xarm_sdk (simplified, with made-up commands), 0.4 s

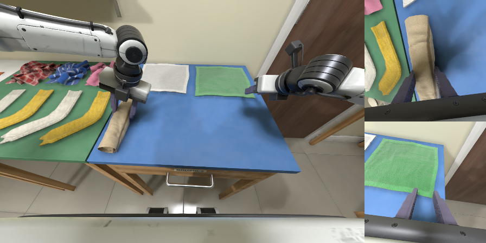R 563 -296 852, 70 -3 -71, -4 -100 0, 41. L 453 220 829, 1 41 -91, -6 -91 -41, 46. Base. Head 0 52. Camera 145 0 1178, 62 0 -78, 0 -100 0
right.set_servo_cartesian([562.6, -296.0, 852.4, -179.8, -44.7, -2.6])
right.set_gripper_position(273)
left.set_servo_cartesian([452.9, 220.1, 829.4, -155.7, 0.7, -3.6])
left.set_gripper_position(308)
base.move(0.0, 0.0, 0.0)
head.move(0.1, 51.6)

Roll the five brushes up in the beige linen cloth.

right.set_servo_cartesian([562.5, -296.0, 852.0, -179.8, -44.7, -2.6])
left.set_servo_cartesian([453.0, 222.1, 824.6, -165.2, 0.6, -3.3])
left.set_gripper_position(243)
head.move(0.2, 51.6)
